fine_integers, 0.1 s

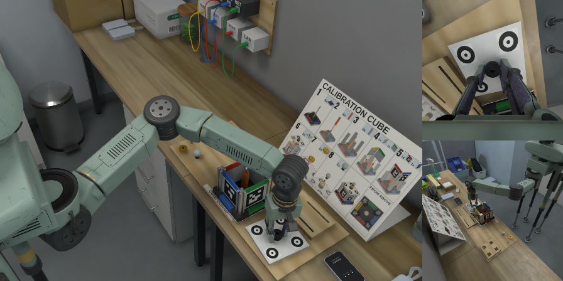R 741 -193 38, 0 0 -100, -93 36 0, 30. Base. Camera 250 -649 985, 37 63 -68, 86 -50 1
74084,-19261,3817,17782,-25886,12,3001,0,0,0

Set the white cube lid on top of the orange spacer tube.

74084,-19260,4117,17781,-25885,13,1997,2,3,0
